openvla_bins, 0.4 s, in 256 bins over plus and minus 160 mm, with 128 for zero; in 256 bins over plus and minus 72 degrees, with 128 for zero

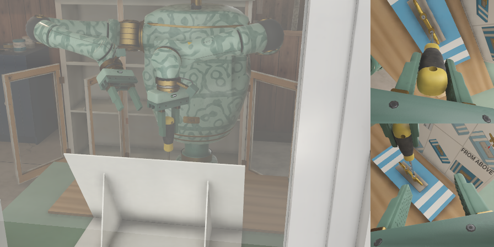R -164 -52 1296, 43 83 -37, -70 4 -72, 60. L -47 19 1249, 0 94 34, -78 21 -58, 33. Base. Camera 681, 0 -94 -34

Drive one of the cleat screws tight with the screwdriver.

128 128 128 128 128 128 139 128 134 131 127 146 134 53 128 128 128
